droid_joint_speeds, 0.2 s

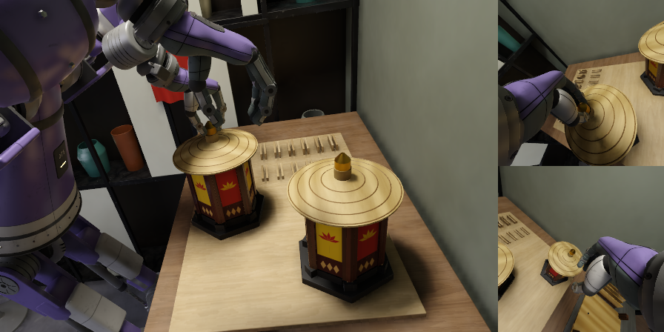R joints 138 66 -88 120 -94 81 -135, 463 -219 375, 0 0 -100, 98 18 0, 34, tips 15 22 124, 21 72 125, 4 71 125, -12 72 122. L joints 138 11 -103 123 88 -101 148, 380 10 252, 0 0 -100, -76 -65 0, 17, tips 15 -30 124, 24 -62 125, 6 -63 125, -10 -40 61. Torso joints 461. Base. Camera 510 -646 564, -8 84 -54, 99 0 -15

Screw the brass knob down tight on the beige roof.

[0.00, 0.00, 0.00, 0.00, 0.00, 0.00, 0.00, 0.64, 0.000, 0.000, 0.000, 0.000, 0.000, 0.000, 0.000, 0.000, 0.000, 0.000, 0.000, 0.000, 0.02, 0.29, 0.02, 0.42, -0.55, 0.31, -0.88, 0.98, 0.000, 0.000, 0.000, 0.000, 0.000, 0.000, 0.000, 0.000, 0.000, 0.000, -0.005, -0.008, 0.000, 0.000, 0.000, 0.00]
